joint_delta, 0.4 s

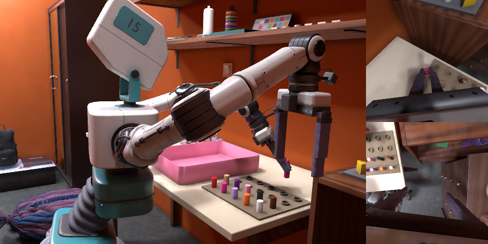R joints 155 64 -129 82 -68 115 -167, 389 -470 246, 0 0 -100, 0 -100 0, 128. L joints 110 -2 -105 66 94 -54 36, 612 -135 109, 48 -33 -81, -58 -82 -1, 18. Torso joints 215. Base. Camera -87 -1075 463, 30 94 -17, 95 -30 2

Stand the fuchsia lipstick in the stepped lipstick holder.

L565639469670470476632482 B500500500
